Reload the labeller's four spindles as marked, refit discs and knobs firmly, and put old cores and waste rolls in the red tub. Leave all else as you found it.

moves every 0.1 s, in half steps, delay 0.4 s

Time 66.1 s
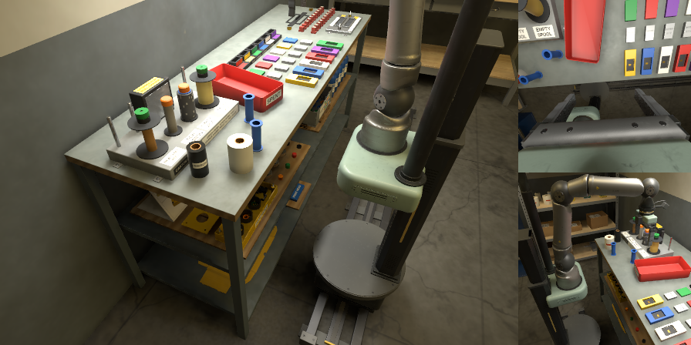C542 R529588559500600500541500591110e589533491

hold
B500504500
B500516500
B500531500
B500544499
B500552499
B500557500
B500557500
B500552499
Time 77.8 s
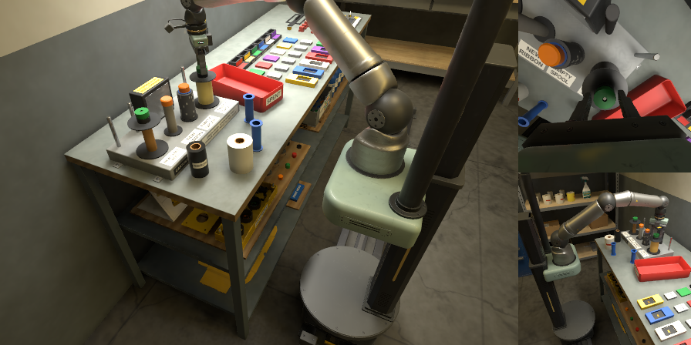C542 R445628530500600500487500599049e525557490

R500500500500602500500
R503498500500604500500
R500500500500604500500
R500502500500602500500
R500500500500602500500
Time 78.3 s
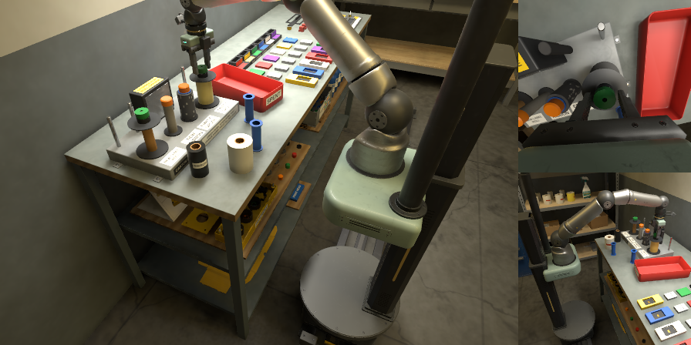C542 R444628530500600500575500566049e523556486

R500500500500602500500
R500500500500602500500
R500500500500602500500e493500490
R500500500500602500500
R500500500500602500500
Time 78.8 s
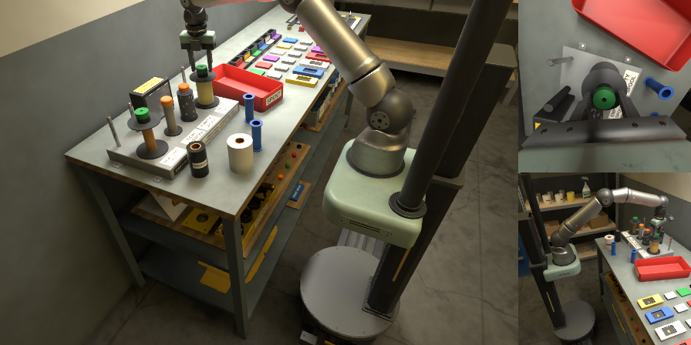C542 R445628530500600500597500474049e519555481

R499500499500602500500
R500500500500596500500
R501500501500560500500
hold
R500500500500502500500
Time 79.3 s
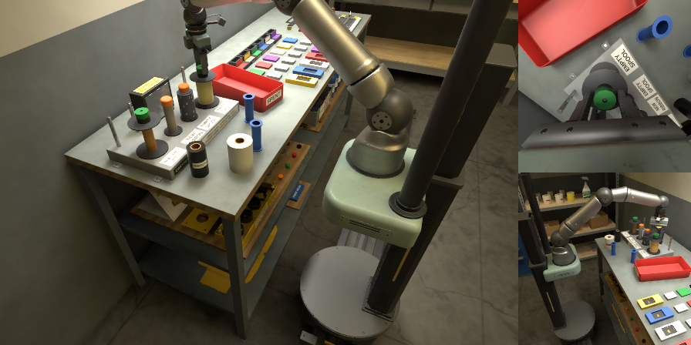C542 R444628530500600500532500405049e516555477

R500500500500500500477
hold
hold
hold
R500500500500492500500
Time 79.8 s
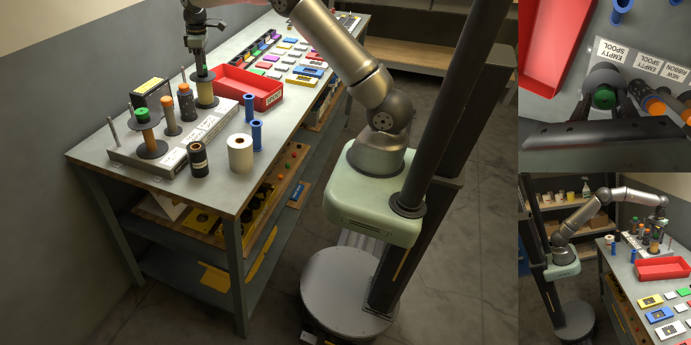C542 R445628530500600500496500400048e516555476

R500500500500456500500
R500500500500418500500
R500500500500400500500
R500500500500398500500
R500500500500398500500
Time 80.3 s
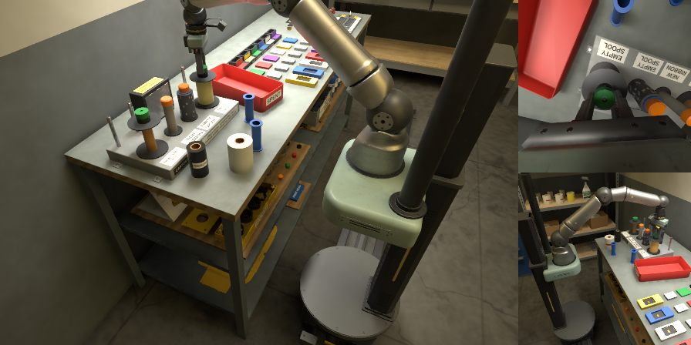C542 R445628530500600500503500400036e516555476

R500500500500396500500
R500500500500396500500
R500500500500398500500e515502522
R500500500500398500500
R501500499500398500500
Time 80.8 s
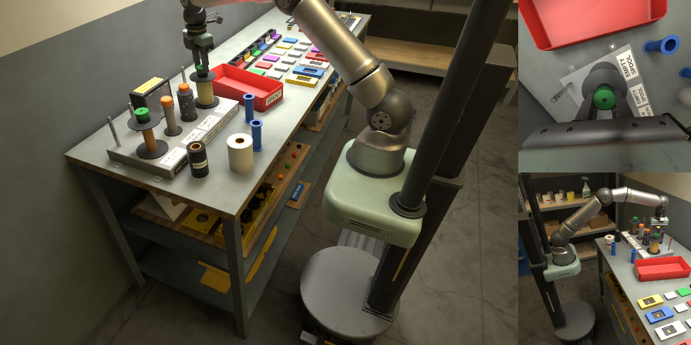C542 R444628530500600500583500444036e519555480

R501500499500398500500
R501500499500398500500
R501500499500396500500
R501500499500396500500
R501500499499398501500
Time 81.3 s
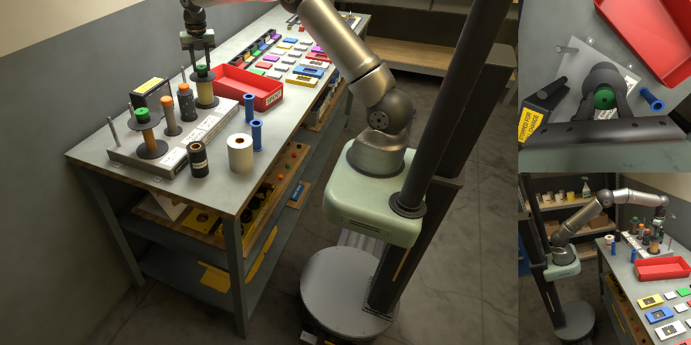C542 R444628530500600500593500537036e522556486

R501500499500398500500
R501500499500398500500
R503500500500396500500
R503500500500396500500e512510525
R503500500500398500500
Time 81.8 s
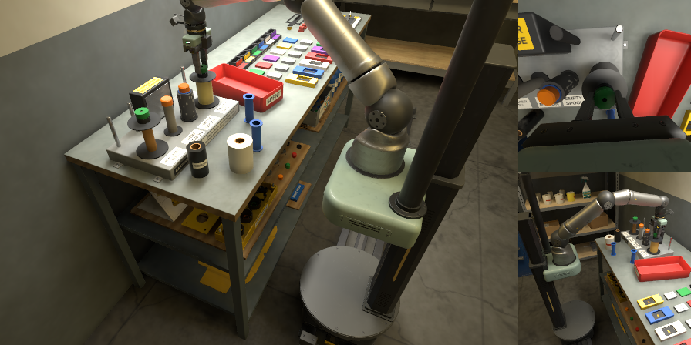C542 R444628530500600500511500599036e525557490

R501500501500398500500
R501500501499398499500
R501500501499398499500
R501500501500398500500
R501500501500396500500
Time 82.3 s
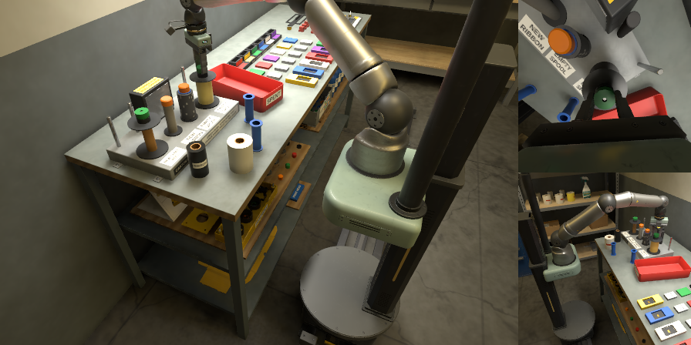C542 R444628530500600500430500571036e527559495

R501500501500396500500
R500500500500398500500
R500500500500406500500
R500500500500440500500e503512514
hold
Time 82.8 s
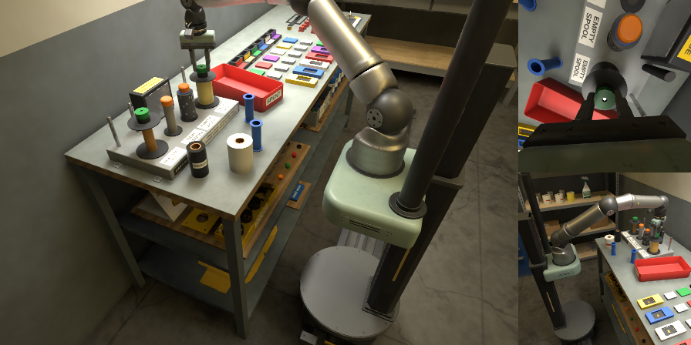C542 R444628530500600500402500481036e529562499

hold
hold
R500500500500500500513
hold
hold
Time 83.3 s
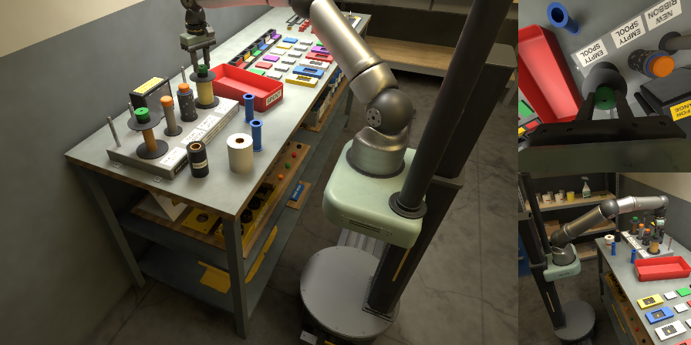C542 R444628530500600500427500432036e530564502

hold
R500500500500524500500
R500500500500566500500
R500500500500594500500
R500500500500600500500
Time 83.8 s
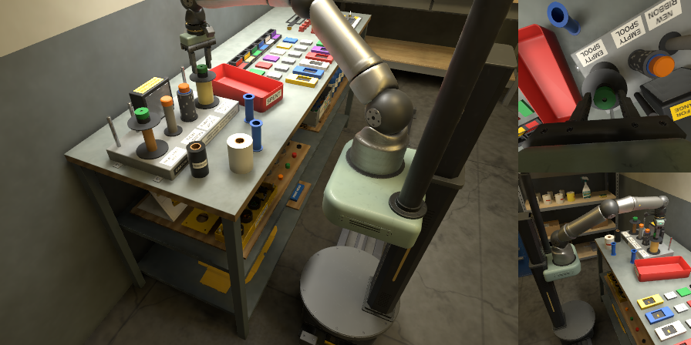C542 R444628530500600500427500432049e530564501

R500500500499602499500
R499498499500602500500
R500500500500602500500
R500500500500604500500e494494489
R500500500500604500500
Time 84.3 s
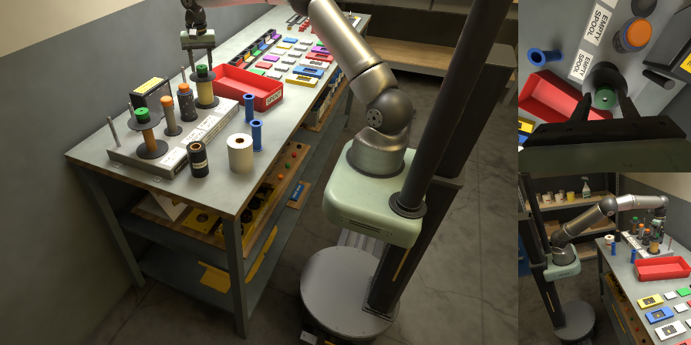C542 R445628530500600500400500506049e529561497

R500500500500602500500
R500500500499602499500
R500500500499602499500
R500500500500602500500
R501498499500602500500
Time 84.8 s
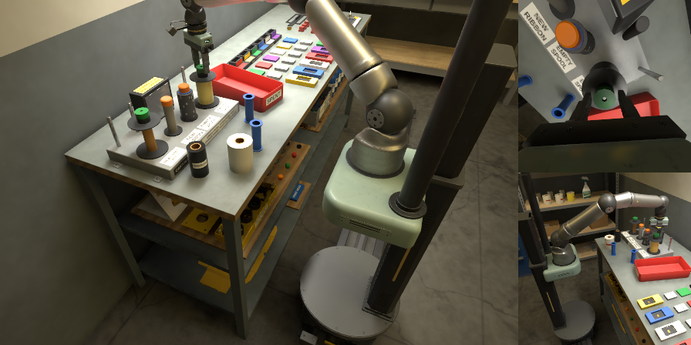C542 R444628530500600500450500587049e527558493

R500500500500602500500
R500502500500602500500
R500500500500602500500
R500500500500602500500e491498489
R500500500500602500500
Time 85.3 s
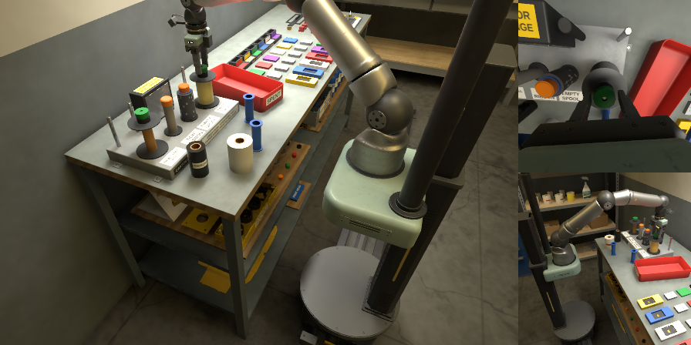C542 R444628530500600500544500590049e524556488

R501500501499604499500
R500500500499604499500
R499502499500602500500
R500500500501602499500
R500498500501602499500
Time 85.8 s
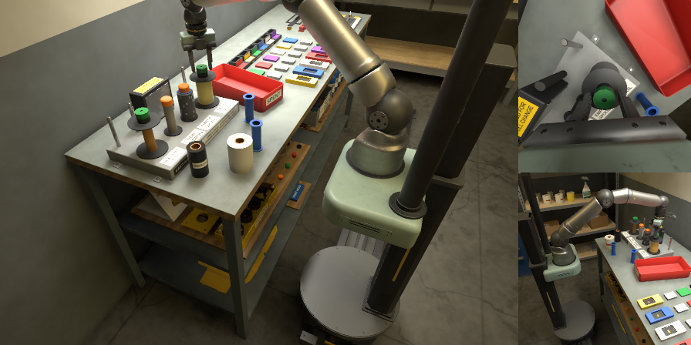C542 R445628530500600500600500503049e521555484

R500500500500602500500
R500500500500602500500
R500500500500602500500
R500500500500602500500e494498489
R500500500500580500500
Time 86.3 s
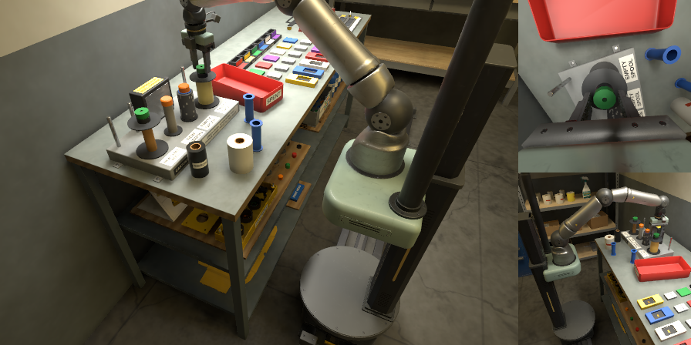C542 R445628530500600500558500419049e518555479

R501500501500538500500
hold
R500500500
R500500500500500500477
hold
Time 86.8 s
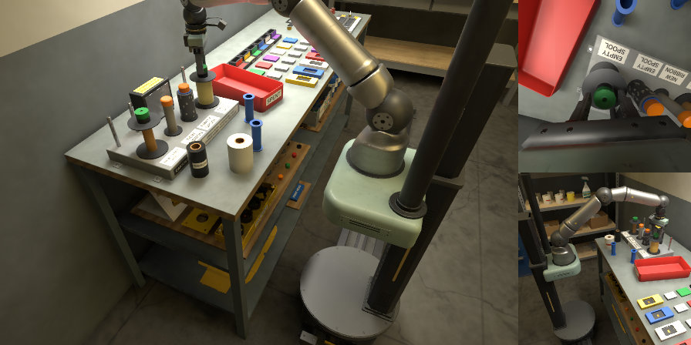C542 R444628530500600499496499400049e516555476

R500500500
hold
R500500500501476499500
R500500500500434500500
R500500500500406500500
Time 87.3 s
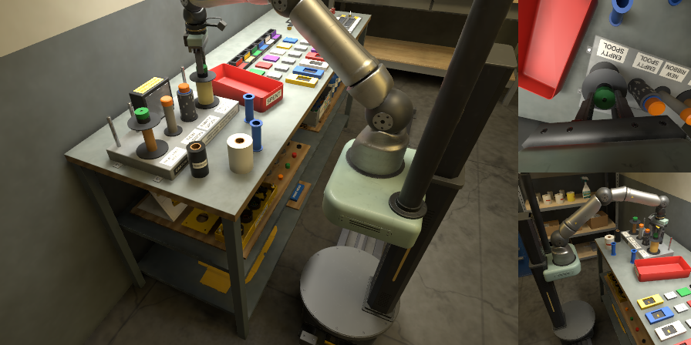C542 R445628530500600499496499400036e516555476

R500500500501398501500
R500500500501398501500
R500500500500398500500
R500500500500396500500
R500500500500396500500
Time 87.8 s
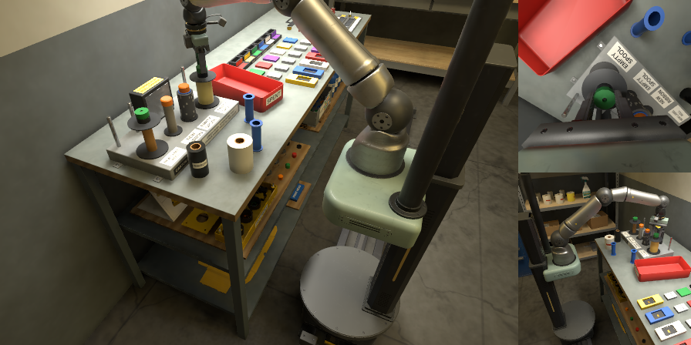C542 R445628530500600500555500417036e518555479

R500500500499398501500
R501500499499398501500e516500521
R501500499499398501500
R501500499499398501500
R501500499499398501500
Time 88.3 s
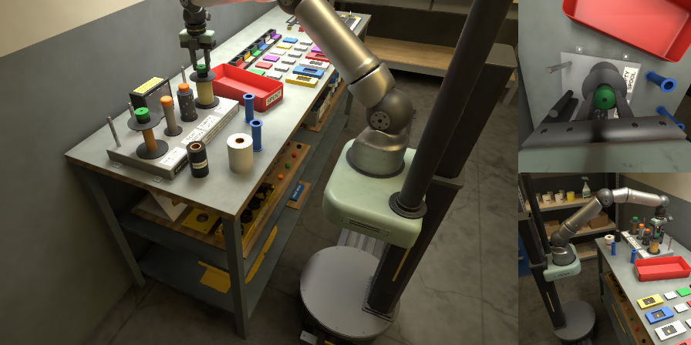C542 R444628530501600500600499509036e520555483

R501500499499396501500
R501500499499396501500
R501500499497398500500
R501500499497398500500
R503500500497398500500e513510524
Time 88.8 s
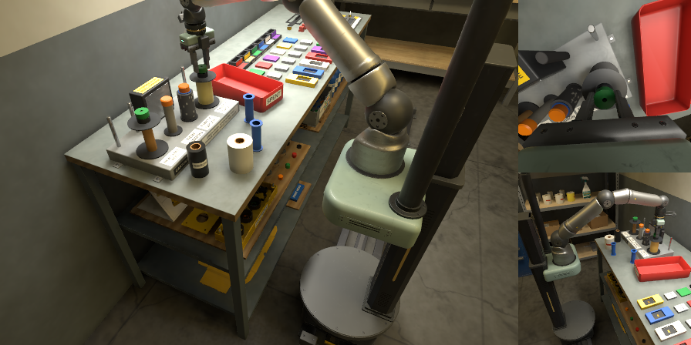C542 R444628530500600501556499583036e523556487

R503500500499398499500
R503500500499398499500
R503500500499396499500
R501500501499396499500
R501500501499398499500
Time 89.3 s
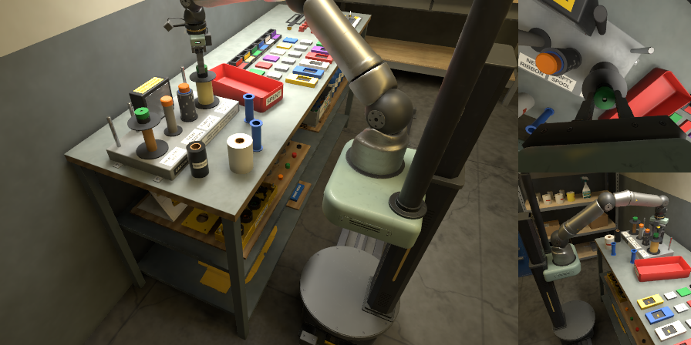C542 R444627530500600501463499593036e526558492

R501500501499398499500
R501500501499398499500e508516521
R501500501500398500500
R501500501500398500500
R500500500500396500500
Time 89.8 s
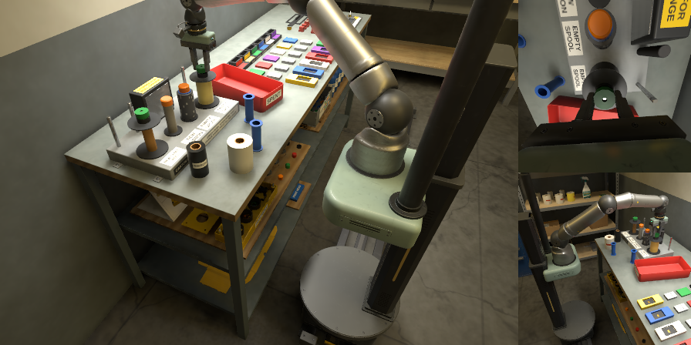C542 R444627530500600500402500520036e528560497

R500500500500420500500
R500500500500462500500
hold
hold
R500500500500500500513
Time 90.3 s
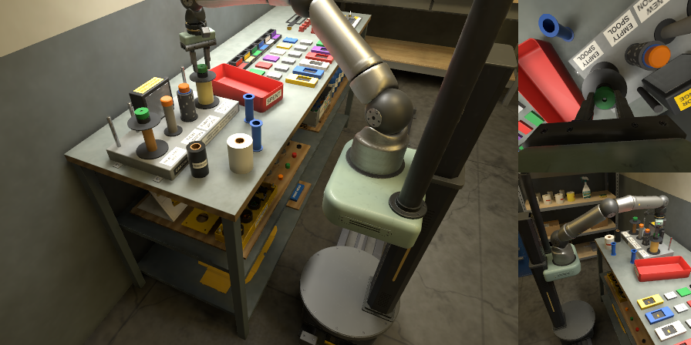C542 R444627530500600500424499435036e530563501

hold
hold
hold
R500500500500508500500
R500500500500544500500
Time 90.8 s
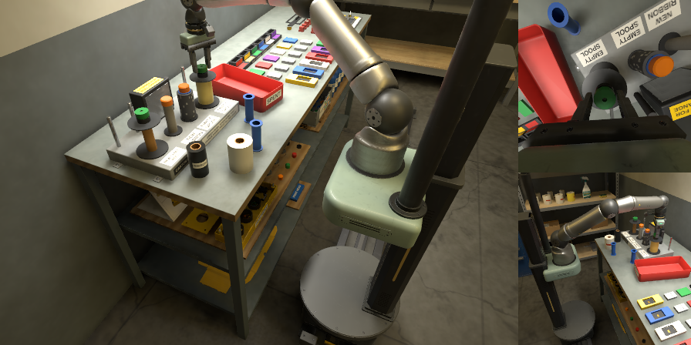C542 R445627530500600500427499432049e530563501

R500500500501582499500
R500500500500600500500e491492489
R500500500500602500500
R501500501500602500500
R499498499500604500500
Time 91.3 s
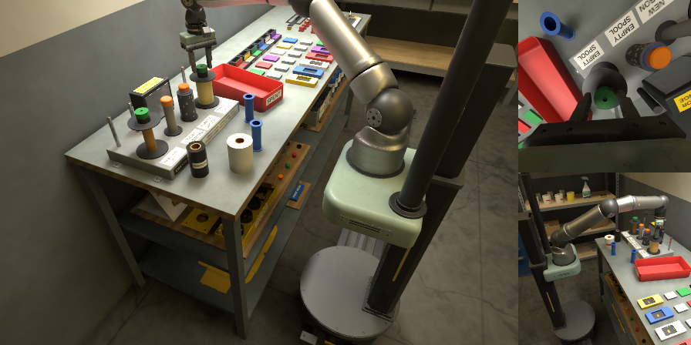C542 R444627530500600500405500468049e529562499

R500500500499604499500
R500500500500602500500
R500500500500602500500
R500500500500602500500e494494489
R500500500500602500500
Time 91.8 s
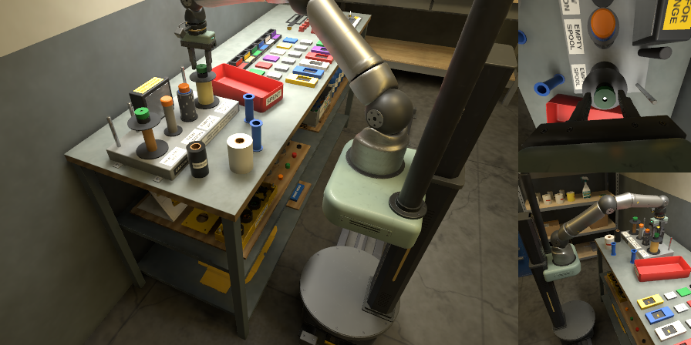C542 R444627530500600500421500561049e527559495

R500500500500602500500
R500500500500602500500
R500500500499602499500
R500500500499604499500
R500500500500604500500
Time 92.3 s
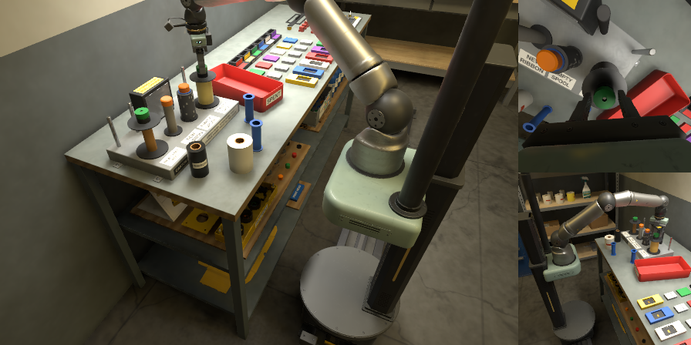C542 R445627530500600500497500600049e525557491

R500500500500602500500
R500498500500602500500
R500500500501602499500
R500500500501602499500e493498487
R500500500500602500500
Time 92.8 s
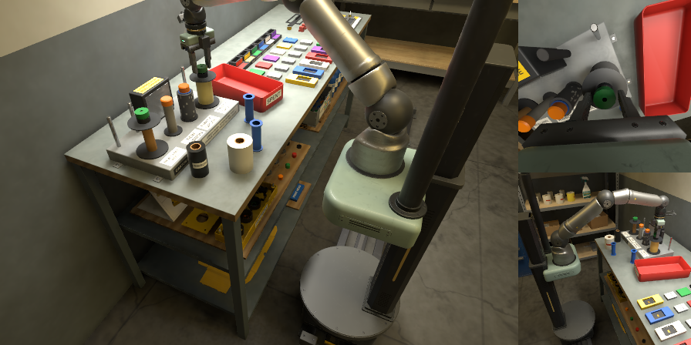C542 R445627530500600500581500558049e522556486

R500502500500602500500
R500500500500602500500
R500500500500604500500
R501500501500602500500
R500500500500602500500
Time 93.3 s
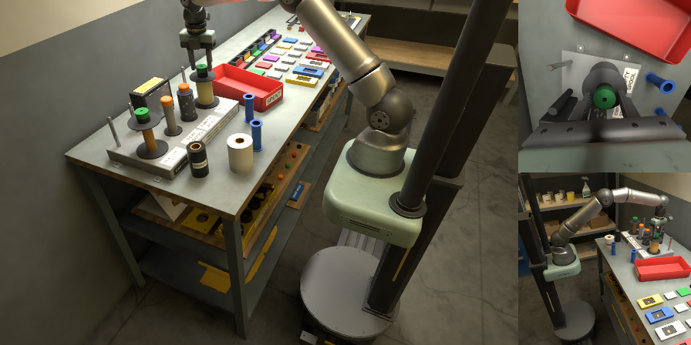C542 R444627530500600500590500456049e520555482

R500500500500602500500
R500500500500596500500
R500500500500560500500
hold
hold
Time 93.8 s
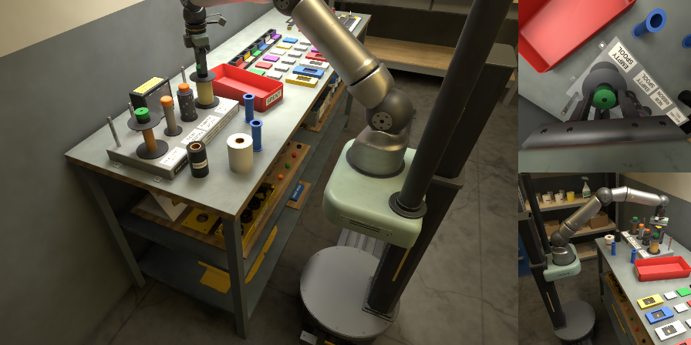C542 R444627530500600500523500403049e516555477

R500500500500500500477
hold
hold
hold
R500500500500492500500
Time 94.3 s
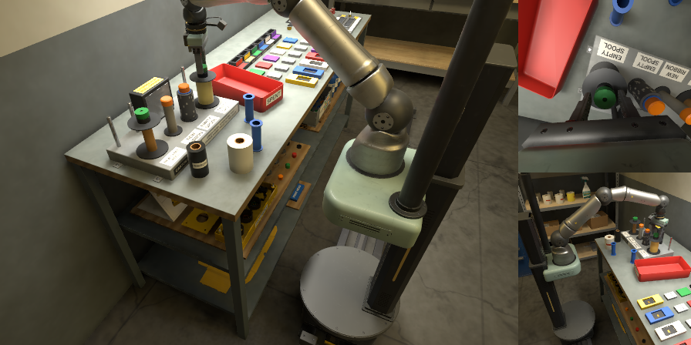C542 R444627530500600500496500400044e516555476

R500500500500456500500
R500500500500418500500
R500500500500402500500e515500519
R500500500500400500500
R500500500500398500500
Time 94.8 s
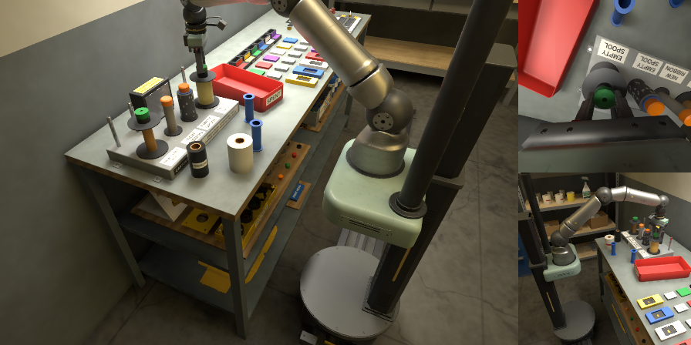C542 R444627530500600500519500402036e516555476

R500498500500398500500
R500498500500398500500
R500498500500398500500
R500498500500398500500
R500498500500398500500
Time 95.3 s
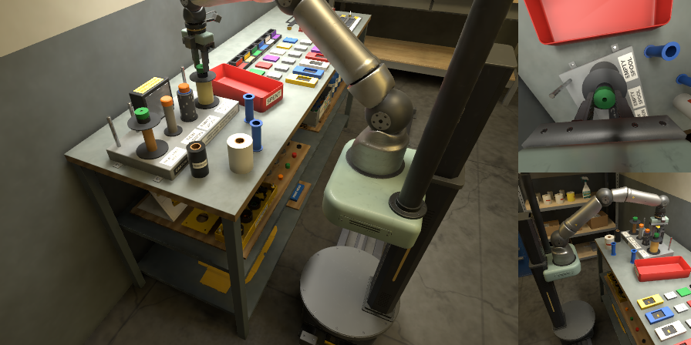C542 R444627530500600500587500451036e519555481

R500498500499398501500
R500496500499398501500e515502522
R500496500500400500500
R501496499500400500500
R501496499499398501500
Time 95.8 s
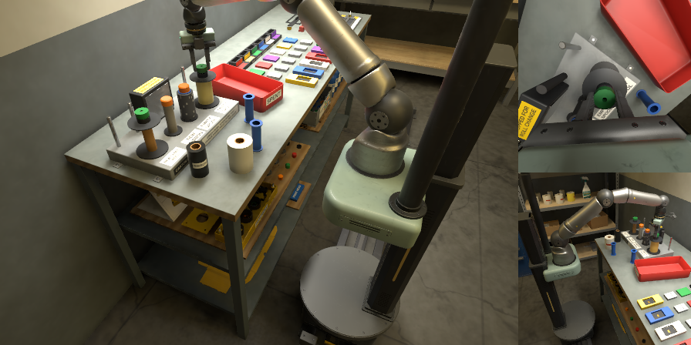C542 R444627530500600500584500553036e522556485

R500496500499398501500
R500496500499398501500
R500494500499398501500
R500494500499398501500
R500494500500398500500e511512521
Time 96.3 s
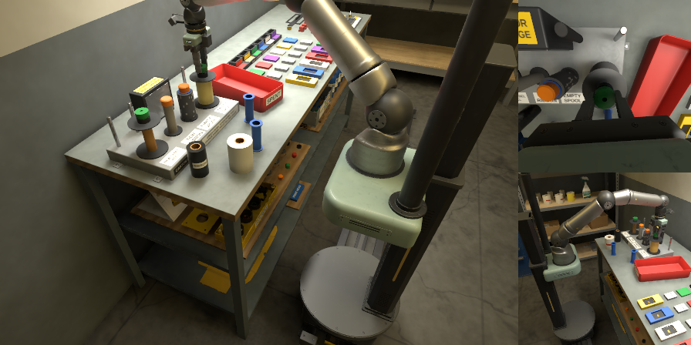C542 R444627530500600500514500599036e525557490

R500494500500400500500
R500494500497406500500
R501498499499442499500
R500502500500480500500
hold
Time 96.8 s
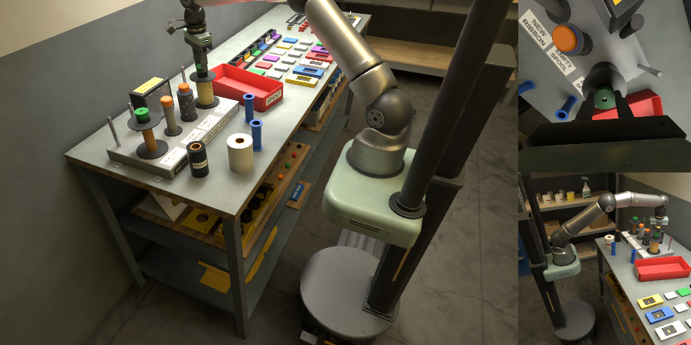C542 R444627530500600500426500567036e527559494

hold
hold
hold
R500486500500504500500
R501468499500510500500
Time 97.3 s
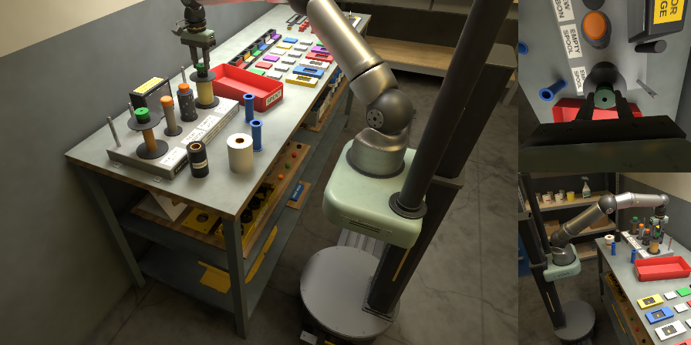C542 R444626530500600500411500546036e528560496

R508452486500522500500
R518448470500532500500
R530462448500536500500
R539484430500536500500
R543510425499536499500
R542528427499534499500
